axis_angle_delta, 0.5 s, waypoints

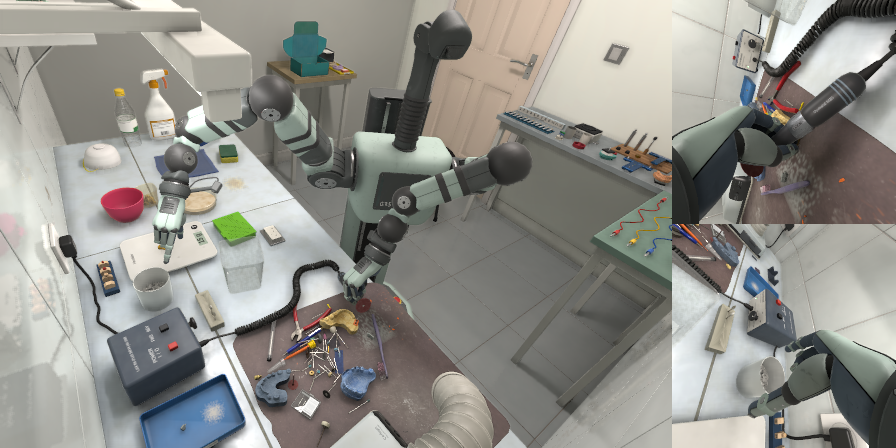R 322 -569 135, 11 -13 -99, 99 -1 12, 57, tips 14 -8 104, 12 86 105, 6 36 62, -8 34 55. L 385 -133 38, 26 14 -95, -42 91 2, 0, tips 13 -37 104, 19 -44 104, 5 -40 103, -8 -36 47. Base. Camera 942 -295 728, -77 12 -62, 6 99 11

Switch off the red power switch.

right position: 10.9 3.2 -1.0; rotation: -0.34 -0.10 0.94 21.6; gripper: 6.0; thumb: -0.1 -0.2 -0.1; index: 0.1 0.2 0.0; middle: 0.0 0.1 0.0; ring: 0.0 0.0 0.0
left position: 0.0 0.0 0.1; rotation: -0.84 0.52 0.15 0.1; thumb: 0.0 -0.9 -0.3; index: -0.1 0.6 -0.2; middle: 0.0 0.1 -0.1; ring: 0.0 0.0 0.0
base: 0.0 0.0 0.0
